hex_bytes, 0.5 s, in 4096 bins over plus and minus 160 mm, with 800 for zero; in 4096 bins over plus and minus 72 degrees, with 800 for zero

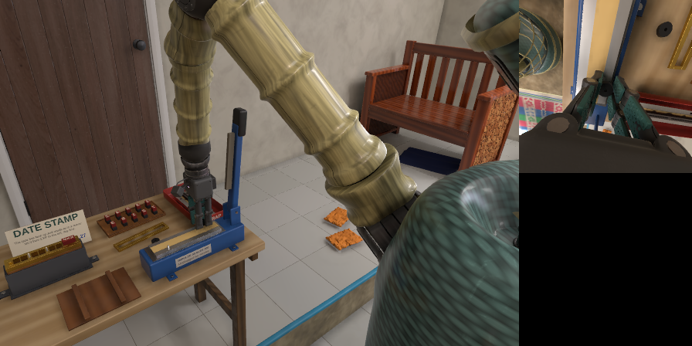R -168 601 868, 1 100 0, -55 1 84, 20. Base. Camera 695, 0 46 89, 100 0 0

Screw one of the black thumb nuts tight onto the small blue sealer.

80B8017F57F4805E3DE26800800800
